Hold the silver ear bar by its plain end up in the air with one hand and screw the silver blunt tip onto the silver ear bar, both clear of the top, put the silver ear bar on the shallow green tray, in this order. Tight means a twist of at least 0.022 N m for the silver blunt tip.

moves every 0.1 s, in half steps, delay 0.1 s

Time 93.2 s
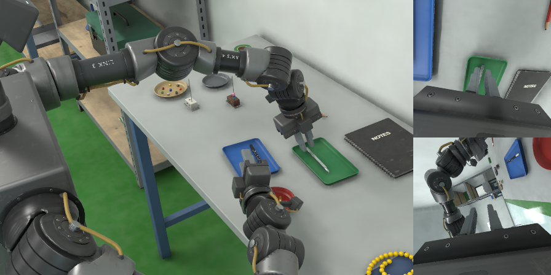C535 R500705518486499599481598498025e503710387 L541739570524597511589474538013e466654554

L462420487
L456424487
L459438487
L469456492
L480474494
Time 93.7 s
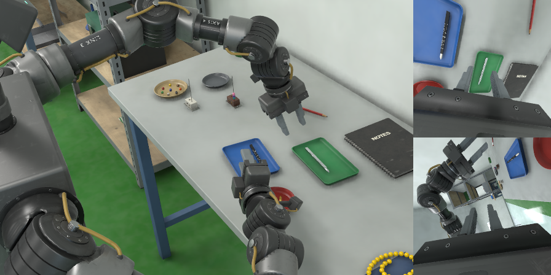C535 R500704518486499599481598498025e503710387 L533722568524596511589473538040e458638567

L492488497
L497496500
hold
hold
hold
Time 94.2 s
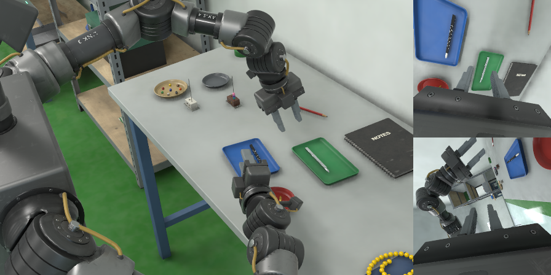C535 R500705518486499599481598498025e503710387 L531720567524597511589474538040e456635569

hold
hold
hold
hold
hold
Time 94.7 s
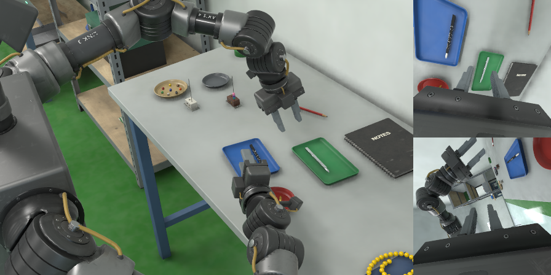C535 R500705518486499599481598498025e503710387 L531720567524597511589474538040e456635569

done
